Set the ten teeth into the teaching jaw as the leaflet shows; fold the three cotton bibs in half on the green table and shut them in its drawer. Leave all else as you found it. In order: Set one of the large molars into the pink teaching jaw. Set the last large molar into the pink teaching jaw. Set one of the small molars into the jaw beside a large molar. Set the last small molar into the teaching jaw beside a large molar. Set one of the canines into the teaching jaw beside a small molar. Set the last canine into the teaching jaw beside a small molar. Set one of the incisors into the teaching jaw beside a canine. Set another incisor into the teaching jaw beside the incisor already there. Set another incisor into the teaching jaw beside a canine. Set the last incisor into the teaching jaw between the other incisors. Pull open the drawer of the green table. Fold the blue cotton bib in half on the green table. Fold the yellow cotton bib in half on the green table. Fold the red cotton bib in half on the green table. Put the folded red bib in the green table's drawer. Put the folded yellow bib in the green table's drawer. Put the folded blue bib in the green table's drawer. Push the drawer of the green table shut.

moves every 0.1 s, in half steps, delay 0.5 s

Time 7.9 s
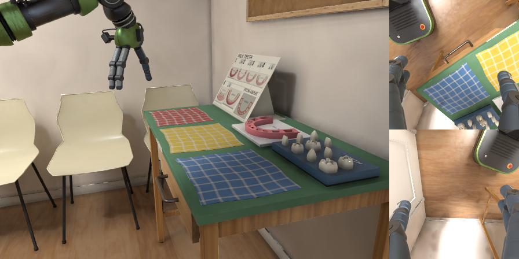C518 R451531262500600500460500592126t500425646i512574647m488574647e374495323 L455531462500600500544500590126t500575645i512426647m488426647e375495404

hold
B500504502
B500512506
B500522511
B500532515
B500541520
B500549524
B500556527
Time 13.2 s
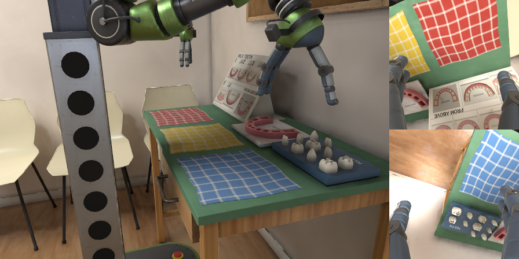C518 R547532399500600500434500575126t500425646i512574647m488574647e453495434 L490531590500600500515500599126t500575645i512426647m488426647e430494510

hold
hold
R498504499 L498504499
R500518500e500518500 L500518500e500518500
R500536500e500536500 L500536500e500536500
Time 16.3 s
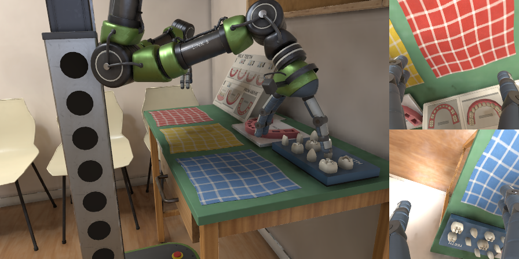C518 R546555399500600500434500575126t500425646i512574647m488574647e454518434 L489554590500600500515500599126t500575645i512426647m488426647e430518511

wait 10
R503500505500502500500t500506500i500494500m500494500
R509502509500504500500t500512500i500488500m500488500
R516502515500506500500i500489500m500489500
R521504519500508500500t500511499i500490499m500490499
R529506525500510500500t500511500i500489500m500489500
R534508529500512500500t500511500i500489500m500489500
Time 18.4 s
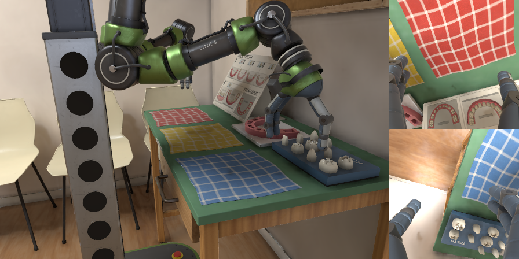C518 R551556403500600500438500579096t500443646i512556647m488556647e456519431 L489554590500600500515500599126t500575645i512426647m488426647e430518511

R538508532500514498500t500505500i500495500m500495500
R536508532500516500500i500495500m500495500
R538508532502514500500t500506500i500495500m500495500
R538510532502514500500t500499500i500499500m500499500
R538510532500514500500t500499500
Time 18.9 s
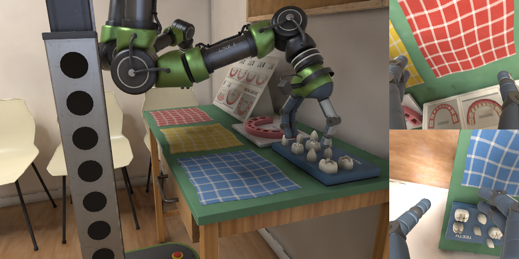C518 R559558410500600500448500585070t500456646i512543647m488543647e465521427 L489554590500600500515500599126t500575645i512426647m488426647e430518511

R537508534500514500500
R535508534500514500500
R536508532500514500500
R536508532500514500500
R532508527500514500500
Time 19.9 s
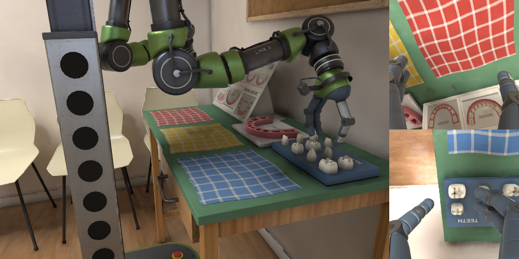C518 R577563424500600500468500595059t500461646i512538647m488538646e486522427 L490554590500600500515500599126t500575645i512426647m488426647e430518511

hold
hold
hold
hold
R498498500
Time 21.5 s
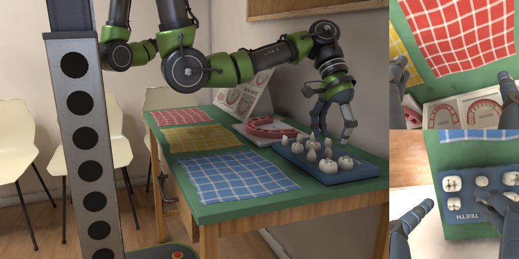C518 R580565428500600500473500596059t500461646i512538646m488538646e492522428 L489554590500600500515500599126t500575645i512426647m488426647e430518511

R496540497
R498530498
R498522498
hold
hold
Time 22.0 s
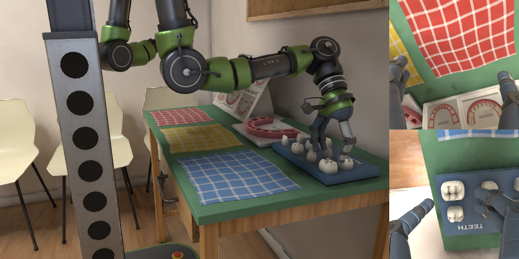C518 R580576427500600500473500596059t500461646i512538647m488538646e491522428 L490554590500600500515500599126t500575645i512426647m488426647e430518511

R498500500
hold
hold
R500504500
R500510500
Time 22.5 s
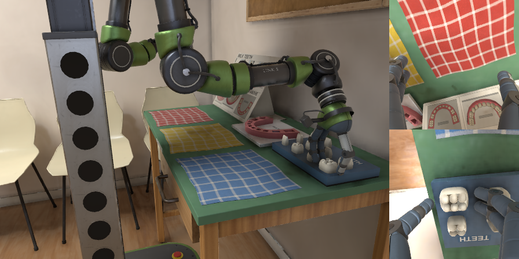C518 R580582426500600500473500596059t500461646i512538646m488538646e491522428 L490554590500600500515500599126t500575645i512426647m488426647e430518511

hold
hold
hold
Rt500505500i500495500m500495500
R498504500498502500500
Rt500505500
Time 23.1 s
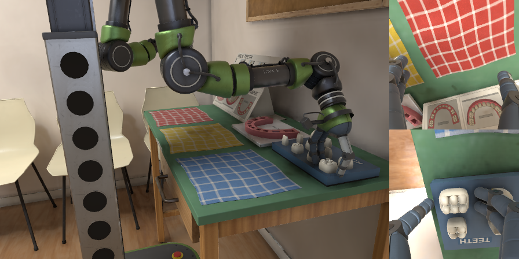C518 R580583426500600500473500596059t500461646i512538646m488538646e491522428 L490554590500600500515500599126t500575645i512426647m488426647e430518511

Rt500505500i500495500m500495500
Rt500505500i500495500
R501504496t500505500m500500501
Rt500501500
Ri500495500
Ri500495500
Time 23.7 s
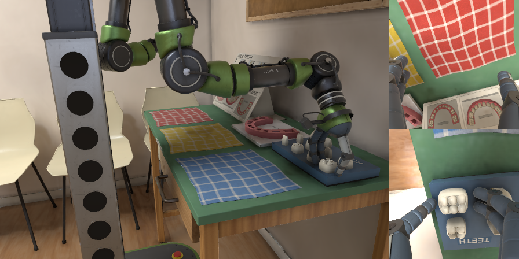C518 R580584427500600501473499596054t500465646i512536646m488536646e491522428 L489554591500600500515500599126t500575645i512426647m488426647e430518511

Ri500495500
Ri500495500
Ri500495500
Ri500495500
Ri500495500
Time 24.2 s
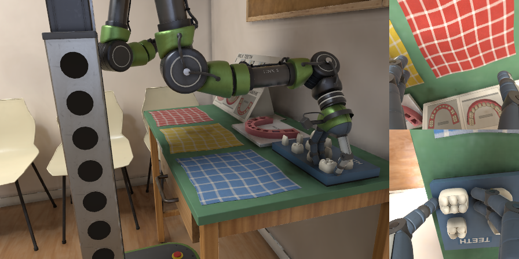C518 R580583426500600501474499596048t500469646i512532646m488537647e491522428 L489554590500600500515500599126t500575645i512426647m488426647e430518511

hold
Ri500495500
hold
Ri500494500
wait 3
Ri500494500m500501500
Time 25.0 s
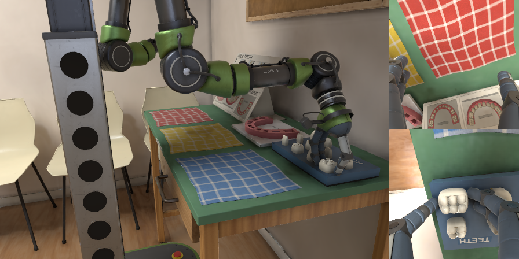C518 R580583427500600501474499596046t500468646i512527647m488536647e491522428 L489554591500600500515500599126t500575645i512426647m488426647e430518511

hold
hold
Rt500505499i500495499m500496499
Rt500513497i500489497m500489498
Rt500516496i500487496m500487498
Rt500513496i500485496
Rt500514496i500481495m500491498
Rt500514496i500479495
Rt500515496i500478494m500492498
Rt500516495m500492498
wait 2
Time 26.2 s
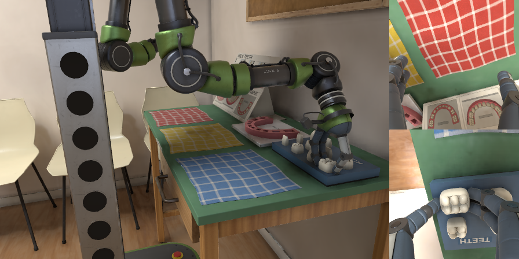C518 R580583427499600500474499597035t500474645i512527647m488527645e491522428 L489554591500600500515500599126t500575645i512426647m488426647e430518511

R498500498t500517495i500477494m500491498
R498496498
R498488498
R498480500
R498470500
R498466500
R498464500
R498464500
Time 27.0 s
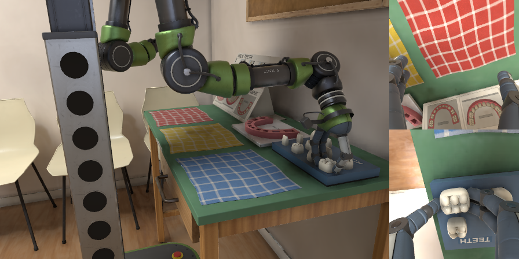C518 R580583426499600500474500597034t500475644i512526647m488525645e491522428 L489554591500600500515500599126t500575645i512426647m488426647e430518511

R498466500
R498472500
R498478500
R500484500
R500490500
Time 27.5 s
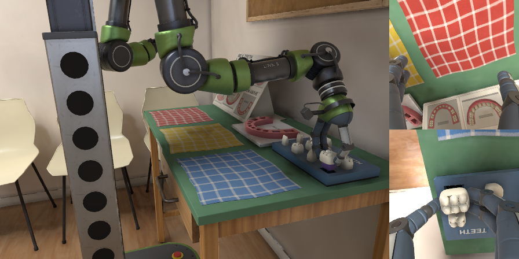C518 R580577426500600500474500597034t500474645i512526647m488525645e491522428 L489554590500600500515500599126t500575645i512426647m488426647e430518511

hold
hold
R497488506500498500500
R496476514500496500500
R496468528500490500500
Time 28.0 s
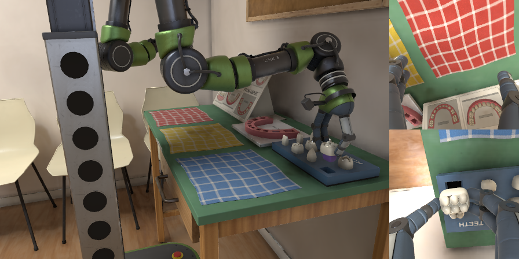C518 R580572426500600500474500597034t500474645i512526647m488525645e491522428 L489554590500600500515500599126t500575645i512426647m488426647e430518511

R496468540500482500500
R496476554500474500500
R496486564502466500500
R496494568502462500500
R496496568502460500500
R496498568500460498500
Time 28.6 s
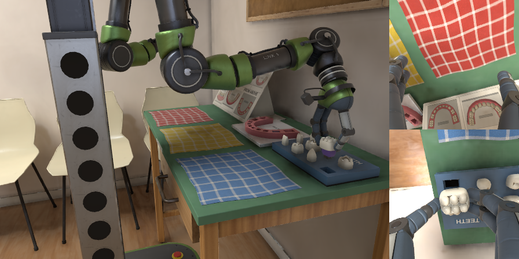C518 R580568429500600500471500596034t500474645i512526647m488525645e491522428 L490554590500600500515500599126t500575645i512426647m488426647e430518511

R498498568500460498500
R497498570500462500500
R497498570502462500500
R497498570502460500500
R496498568502460500500
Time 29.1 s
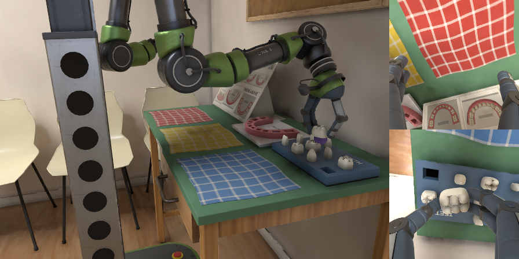C518 R580565442499600500449500586034t500474645i512526647m488525645e490522430 L489554590500600500515500599126t500575645i512426647m488426647e430518511

R496498568502460498500
R496498568502462498500
R498498568500460500500
R498496568500460500500
R498498568502460500500
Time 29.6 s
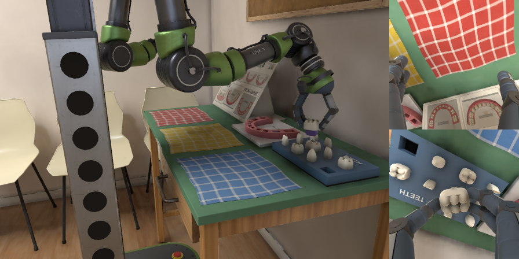C518 R580565458500600500425500567034t500474645i512526647m488525645e490522431 L490554591500600500515500599126t500575645i512426647m488426647e430518511

R496498568502462500500
R498498568502462500500
R498496568500460498500
R498498568502460498500
R496498568502462500500
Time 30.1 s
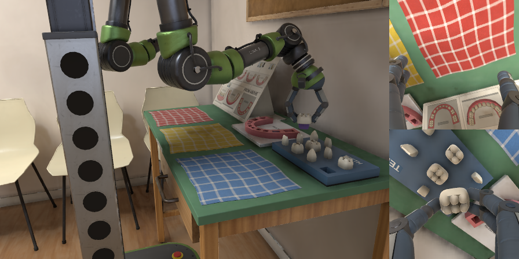C518 R579565473500600500409500541034t500474645i512526647m488525645e492521434 L489554590500600500515500599126t500575645i512426647m488426647e430518511

R497498560502466500500
R496498552500470500500
R498496538500476498500t500516495i500477492
R498498528502482500500
R498498514
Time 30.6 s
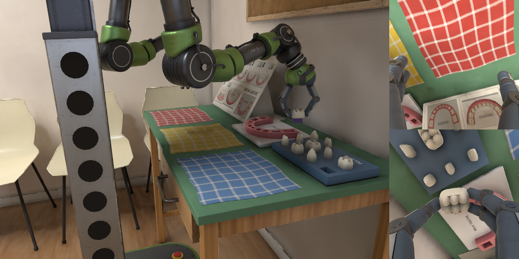C518 R579565487500600500401500515034t500474645i512526647m488525645e495521437 L489554591500600500515500599126t500575645i512426647m488426647e430518511

hold
hold
hold
hold
hold
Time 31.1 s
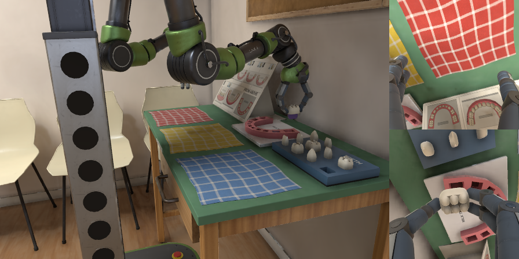C518 R579565500500600500401500490034t500474645i512526647m488525645e497520441 L489554591500600500515500599126t500575645i512426647m488426647e430518511

R498502500
R498506500
R496512501500502498500
R496516501500504498500
R494522501498506500500
R494526499498506500500
R496526501
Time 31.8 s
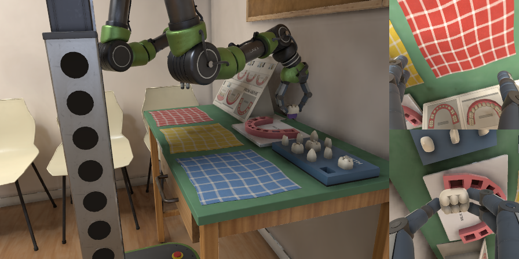C518 R579565501500600501401500488034t500474645i512526647m488525645e497520441 L489554591500600500515500599126t500575645i512426647m488426647e430518511

R496522501500504500500
R496516501
R496510499
R496506499500502498500
hold
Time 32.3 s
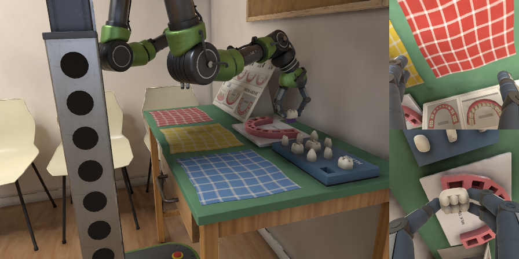C518 R578569501500600500400500492034t500474645i512526647m488525645e497520441 L489554591500600500515500599126t500575645i512426647m488426647e430518511

hold
hold
R498500498
R500502498
R498506498
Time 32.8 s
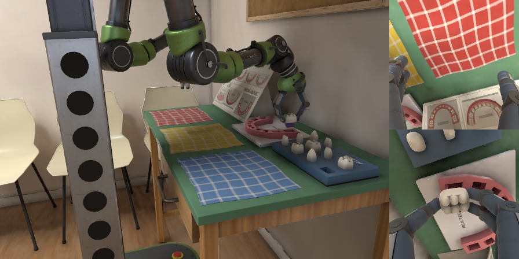C518 R578573501500600500400500493034t500474645i512526647m488525645e497520441 L489554591500600500515500599126t500575645i512426647m488426647e430518511

R498508498
R498510498
R498512498
R498514498500500502500
R498516498
R500514500
